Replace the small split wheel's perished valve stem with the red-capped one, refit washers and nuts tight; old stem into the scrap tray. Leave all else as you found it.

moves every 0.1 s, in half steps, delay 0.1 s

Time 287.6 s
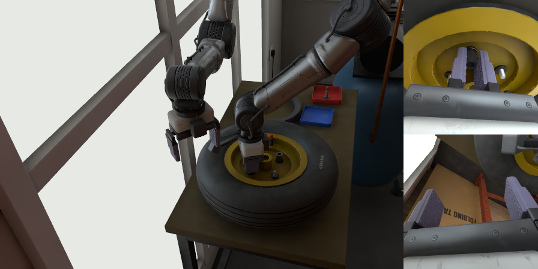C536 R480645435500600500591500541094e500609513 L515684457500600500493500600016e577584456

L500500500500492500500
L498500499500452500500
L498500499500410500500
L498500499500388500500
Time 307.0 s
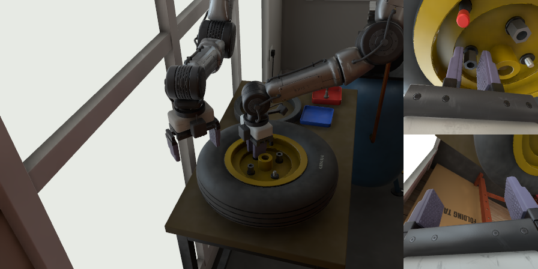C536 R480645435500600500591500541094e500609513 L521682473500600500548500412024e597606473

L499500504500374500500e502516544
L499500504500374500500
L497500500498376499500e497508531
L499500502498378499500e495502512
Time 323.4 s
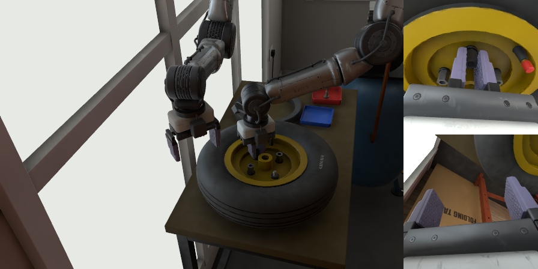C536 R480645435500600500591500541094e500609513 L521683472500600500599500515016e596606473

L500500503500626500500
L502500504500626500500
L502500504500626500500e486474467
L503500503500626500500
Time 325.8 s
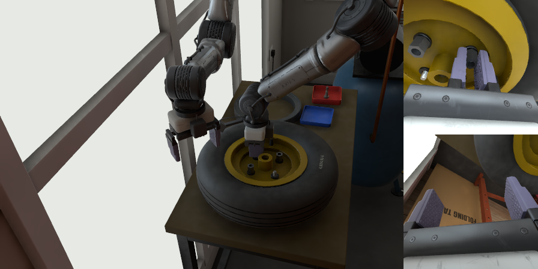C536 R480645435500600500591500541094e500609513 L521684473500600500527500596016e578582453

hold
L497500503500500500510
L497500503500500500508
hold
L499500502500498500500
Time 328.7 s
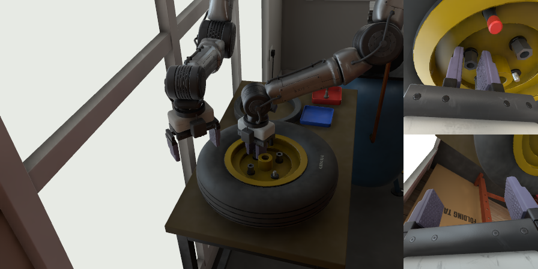C536 R480645435500600500591500541094e500609513 L521684473500600500569500428024e597607476

L500500500
hold
L500500500500508500500
L500500500500550500500
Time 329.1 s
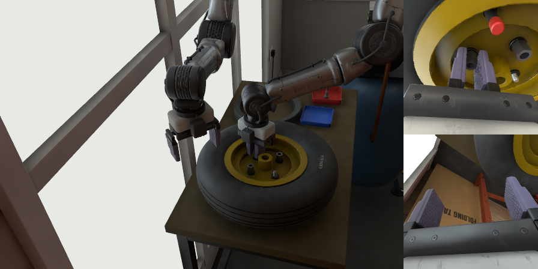C536 R480645435500600500591500541094e500609513 L521684473500600500569500428016e597607476

L500500500498596499500
L500500500498620499500
L500500500498624499500
L499500502498624499500e484474460
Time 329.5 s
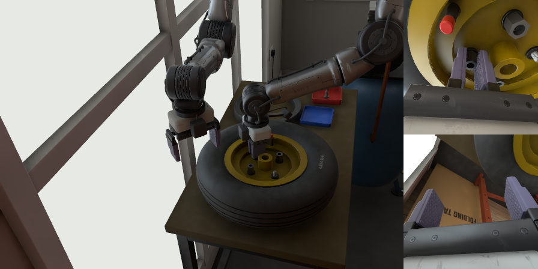C536 R480645435500600500591500541094e500609513 L521684473500600500510500401016e596605471

L499500502500626500500
L499500502500626500500
L499500502500624500500
L499500502500624500500
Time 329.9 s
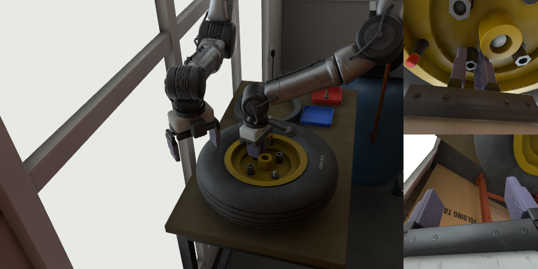C536 R480645435500600500591500541094e500609513 L521684472500600500429500430016e593600464

L500500503499626502500
L500500503499626502500e478472476
L500500503500626500500
L500500503500624500500
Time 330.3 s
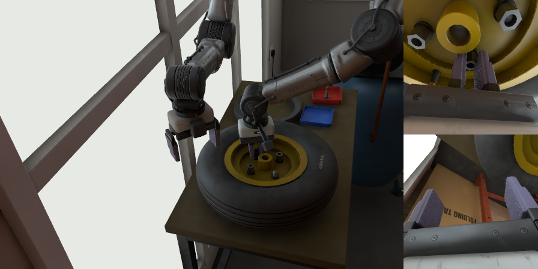C536 R480645435500600500591500541094e500609513 L521684472500600500401500511016e589595459

L502500504500620500500
L502500504500598500500
L502500504500574500500
L503500503500560500500
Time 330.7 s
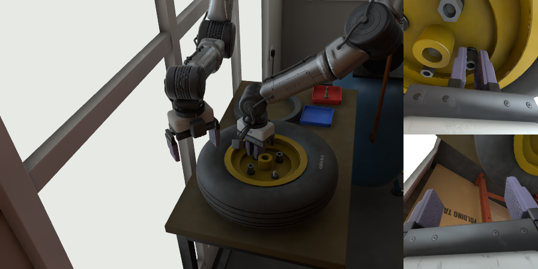C536 R479645435500600500591500541094e500609513 L521684472501600500436500577016e585590456

L503498503500558500500
L503498503500558500500e489486491
L503498503500556500500
L503498503500546500500
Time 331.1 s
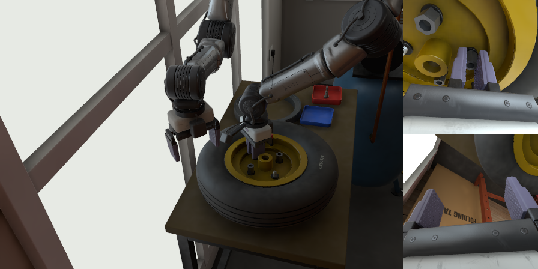C536 R479645435500600500591500541094e500609513 L521684473500600500470500595016e583588455

L502500501500486500500
hold
hold
hold
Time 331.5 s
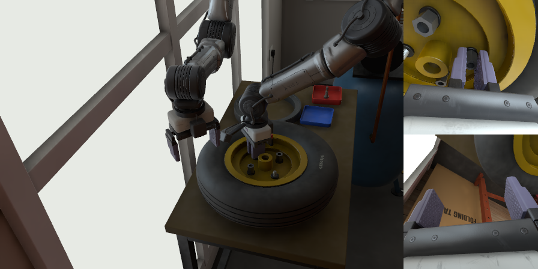C536 R480645435500600500591500541094e500609513 L521684473500600500471500596016e583588455

hold
L502500501500494500510
L502500501500494500506
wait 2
L498494499
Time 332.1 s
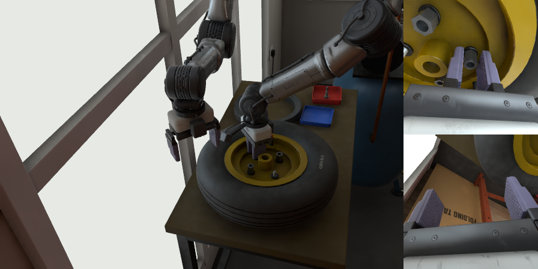C536 R480645435500600500591500541094e500609513 L521684473500600500469500595026e583588455

L498482499
L498470499
L502458501500496500500
L506454505501484498504
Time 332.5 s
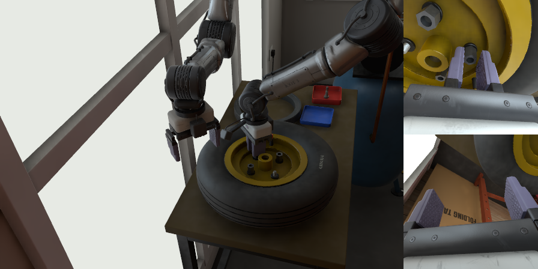C536 R480645435500600500591500541094e500609513 L521681473500600500468500595022e584586453

L514462515500464500500
L523476525500440500500
L535488535500414500500
L543498542501398498500e550534506
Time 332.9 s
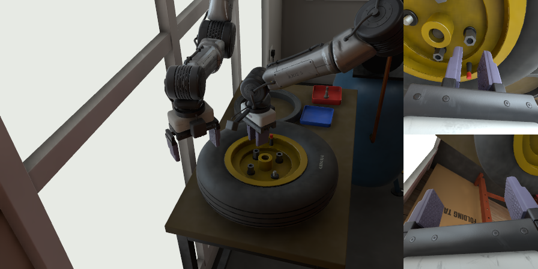C536 R480645435500600500591500541094e500609513 L524673476500600500446500584026e588585448

L545502546500388500500
L544502548500384500500
L546500547500382500500
L546500547500384500500
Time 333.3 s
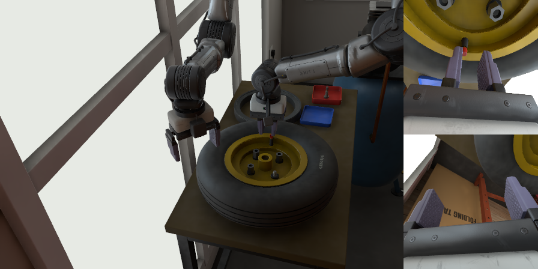C536 R480645435500600500591500541094e500609513 L532672485500600500403500524026e599594451

L546502547500384500500
L546502547500384500500
L546502547501384498500
L546500547500384500500
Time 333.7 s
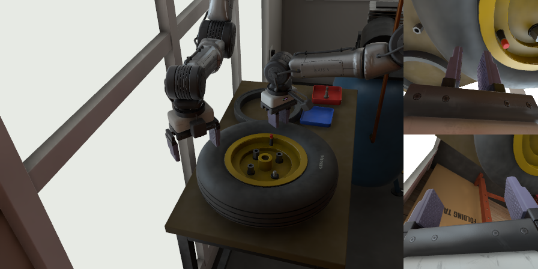C536 R480645435500600500591500541094e500609513 L542672494500600500417500444026e614605461

L546500547500384500500
L546506547500386500500e565534584
L545518546500384500500e560528590
L545536546498384499500
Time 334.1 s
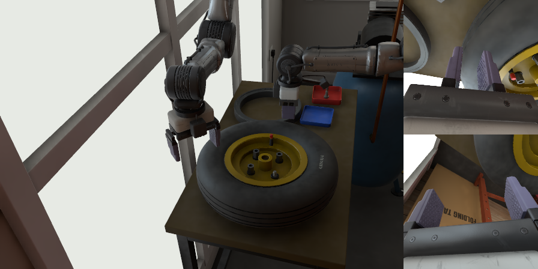C536 R480645435500600500591500541094e500609513 L552673504500600500484500401026e628613478

L544558548500388500500
L543576545500396500500
L535582535500412500500
L525574526500436500500e508502559
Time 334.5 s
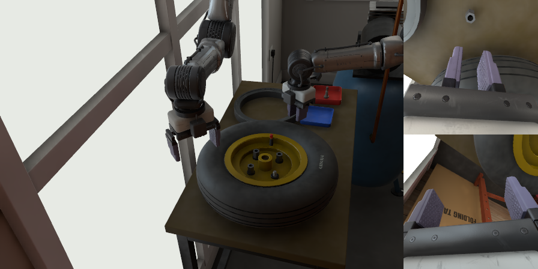C536 R480645435500600500591500541094e500609513 L561684513500600500560500420026e639617499

L514554515500462500500
L506532505500482500500
L502514501
hold
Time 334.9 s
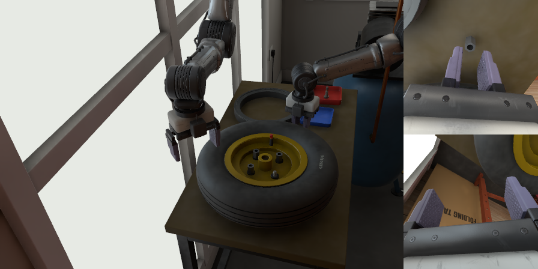C536 R480645435500600500591500541094e500609513 L564695517500600500582500443026e639618508

hold
L498508499
L497520497
L497534497
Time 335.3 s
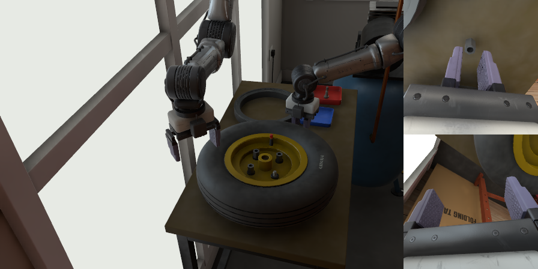C536 R480645435500600500591500541094e500609513 L564697517500600500582500443026e639618508

L498540496
L500536497
L498526499
hold
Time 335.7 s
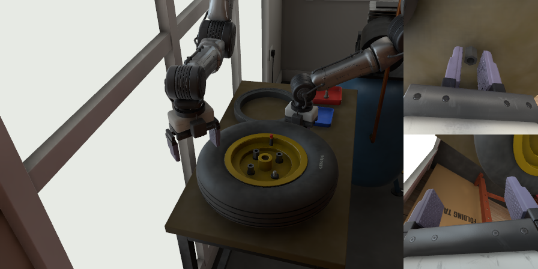C536 R480645435500600500591500541094e500609513 L564705516500600500582500443026e635618509

hold
hold
L502500501500500500474
hold
hold
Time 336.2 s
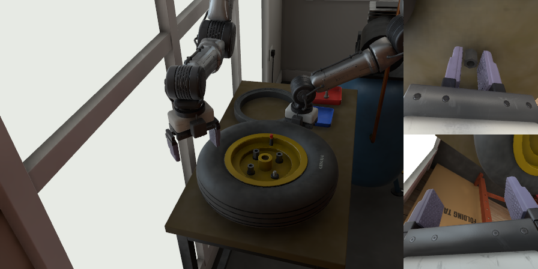C536 R480645435500600500591500541094e500609513 L564705516500600500582500443026e634618509

hold
hold
hold
hold
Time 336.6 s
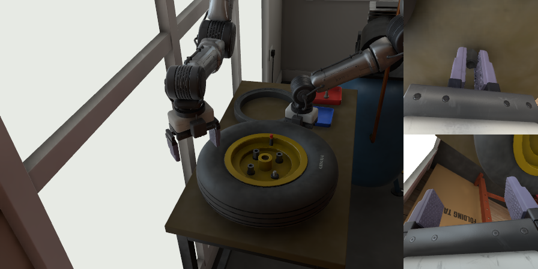C536 R480645435500600500591500541094e500609513 L564706517500600500582500443016e634618509

hold
Le499500489
Le497500476
L498500499e494500466
L498498499e496500471
L501486498e506500490
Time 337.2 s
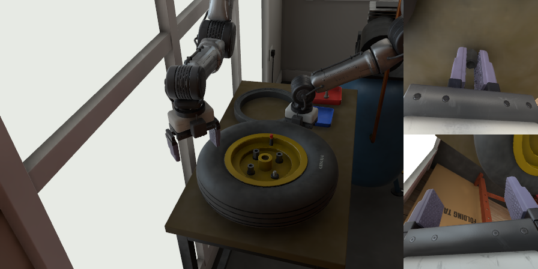C536 R480645435500600500591500541094e500609513 L564705517500600500582500443016e633618505

L503468500
L502442501
L498420499
L497404495500496500500
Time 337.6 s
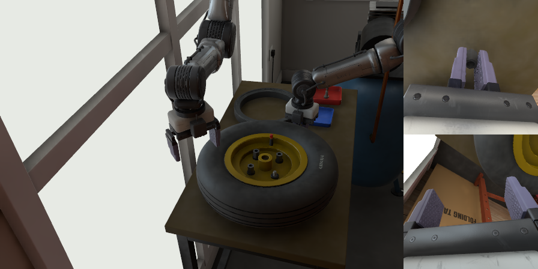C536 R480645435500600500591500541094e500609513 L564699517500600500582500443016e637618503

L493396489500488500500e525496492
L483402470498468499500e513498498
L473416445498444499500e495502509
L460442421500418500500e475504520
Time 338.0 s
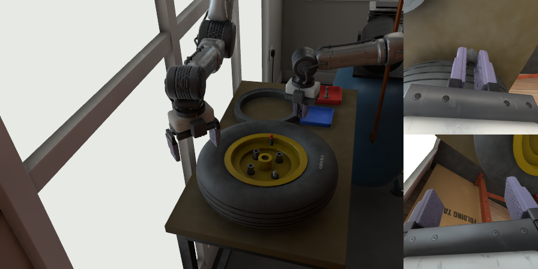C536 R480645435500600500591500541094e500609513 L562679514500600500588500452016e642617502

L451464403500398500500e454506526
L445484392500386500500e435506526
L443496388498384499500e421504525
L444502387498384499500e411500518
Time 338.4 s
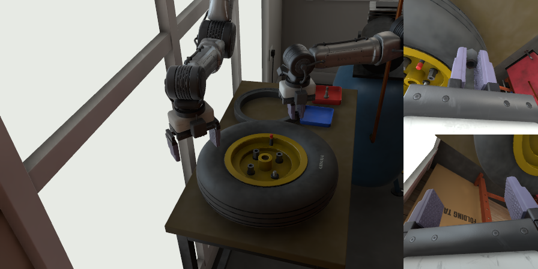C536 R480645435500600500591500541094e500609513 L553670495500600501598500517016e634618507

L443502388497382500500e404494508
L443500388497382500500e404490489
L444502390497384500500e404484471
L448510395500392500500e422482441
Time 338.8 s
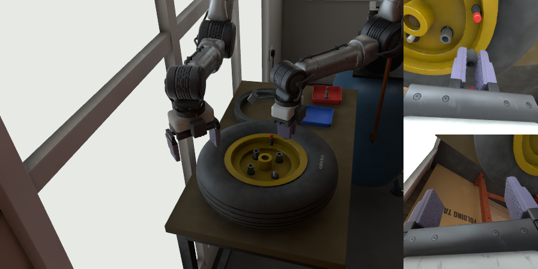C536 R480645435500600500591500541094e500609513 L542670472500600501553499585016e615617508

L453516407499404502500e443480419
L466518429497428500500e465482420
L476516454498450499500e481486439
L490512478500474500500e492492467
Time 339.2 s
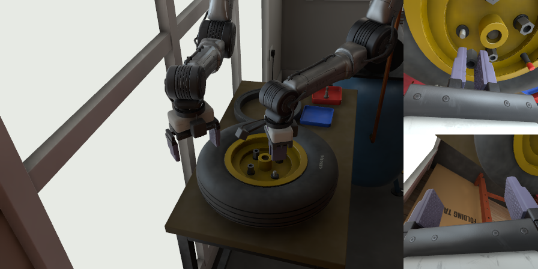C536 R480645435500600500591500541094e500609513 L532673454500600500488500599016e602613494

hold
hold
hold
L499506502
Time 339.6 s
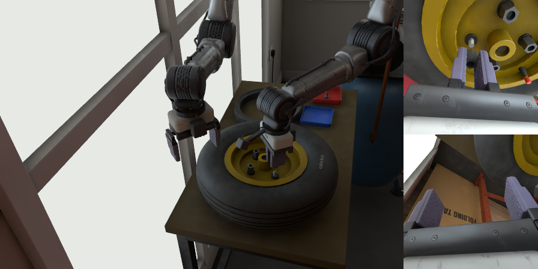C536 R480645435500600500591500541094e500609513 L531675451500600500477500597016e601612490

L499514502
L499524502e499498489
L500528500e502498486
L501526498
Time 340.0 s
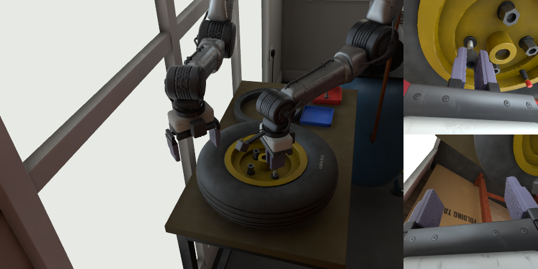C536 R480645435500600500591500541094e500609513 L531677451500600500477500597016e600612490

L500518500
L499512502
L500508500e503498490
hold
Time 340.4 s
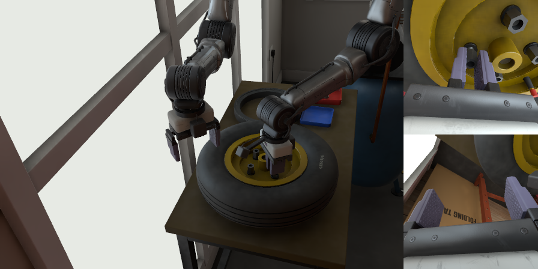C536 R480645435500600500591500541094e500609513 L531682451500600500477500597016e600612488

hold
hold
L500502500500548500500
L500502500500598500500
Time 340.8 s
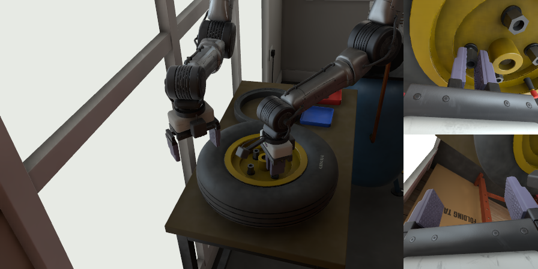C536 R480645435500600500591500541094e500609513 L531682451500600500477500597016e600612487

L499502502500622500500e517492452
L499502502500624500500
L499502502500624500500
L499502502500624500500
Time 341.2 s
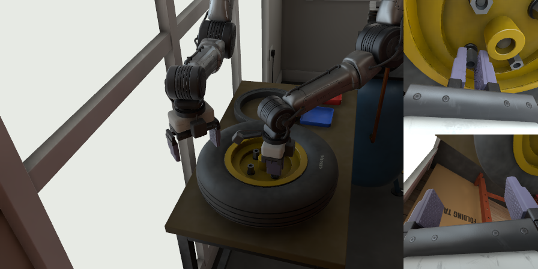C536 R480645435500600500591500541094e500609513 L531682451500600500550500586016e603610479

L500502503500624500500e508484454
L500502503500622500500
L500502503500622500500
L500502503500622500500
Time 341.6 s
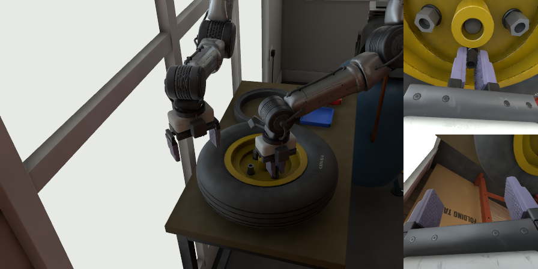C536 R480645435500600500591500541094e500609513 L531682451500600500599500517016e605607470

L500502503500622500500e498478459
L500502503500622500500
L502502504500622500500
L502502504500622500500
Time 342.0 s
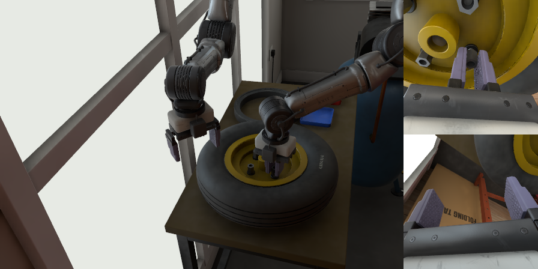C536 R480645435500600500591500541094e500609513 L531682451500600500576500435016e605603462

L503502503500622500500
L503502503500624500500e490474465
L502500501500624500500
L502500501500622500500
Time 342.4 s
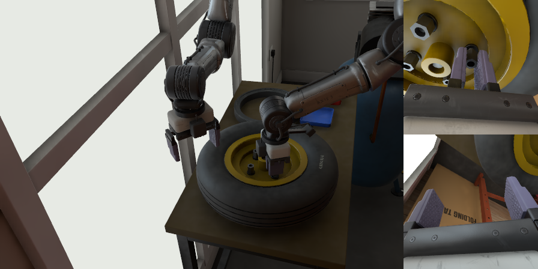C536 R479645435500600500591500541094e500609513 L531682451500600500500500400016e603598455

L502500501500622500500
L502500501500624500500
L502500501500624500500e485474477
L502500501500622500500
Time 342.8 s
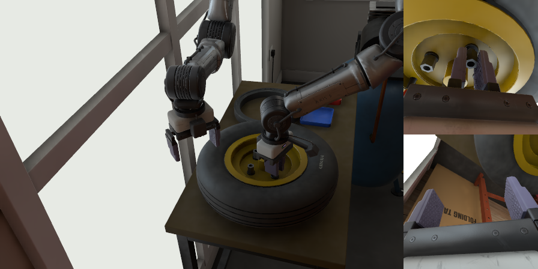C536 R480645435500600500591500541094e500609513 L531682451500600500423500436016e601594450

L500500500500622500500
L500500500500622500500
L500500500500622500500e482474484
L500500500502622501500
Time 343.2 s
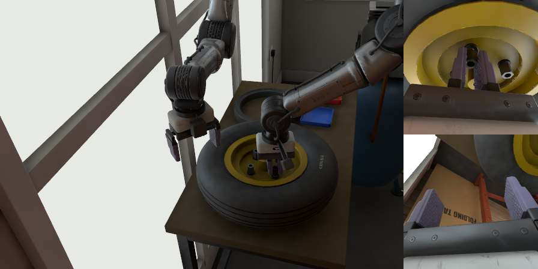C536 R480645435500600500591500541094e500609513 L531682451500600500402500518016e597589447

L500500500500622500500
L499500502500624500500
L499500502502624501500
L499500502500614500500e481478492
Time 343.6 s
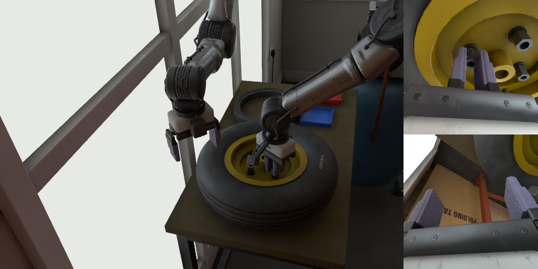C536 R480645435500600500591500541094e500609513 L531682451500600500450500587016e594584444

L499500502500574500500
L499500502502530501500
hold
hold
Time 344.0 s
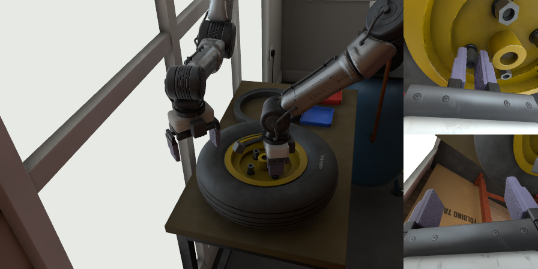C536 R480645435500600500591500541094e500609513 L531682451500600500503500600016e591581443

hold
L497500503500500500510
L497500503500500500508
hold
hold
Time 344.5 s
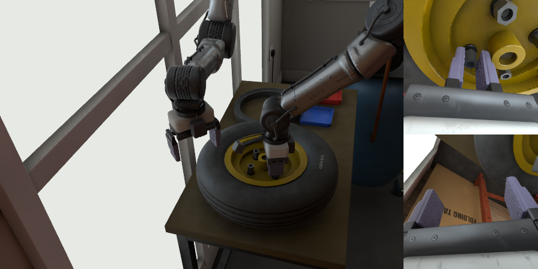C536 R480645435500600500591500541094e500609513 L531682451500600500503500600024e591582443

L500500503500492500500
L500500500500450500500
L500500500500404500500
L500502497500380500500
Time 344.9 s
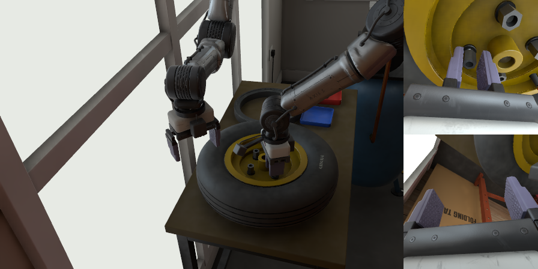C536 R480645435500600500591500541094e500609513 L531682451500600500480500598024e592582443

L501500496500374500500e516518509
L500500497500374500500
L500500497500374500500
L501502498500374500500
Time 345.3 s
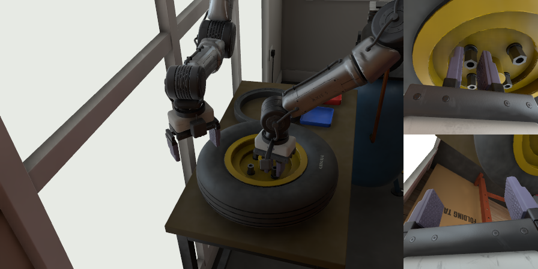C536 R480645435500600500591500541094e500609513 L531682451500600500412500547024e595586445

L503500497500374500500e517520511
L504500498500374500500
L503500500500374500500
L502502504500374500500
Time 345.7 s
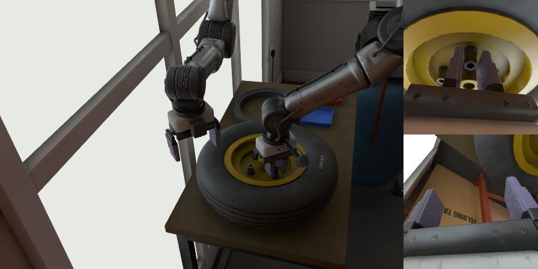C536 R480645435500600500591500541094e500609513 L531682450500600500408500460024e599591448

L502500504500372500500e514524520
L500500503500372500500
L497500500500374500500
L497500503500374500500
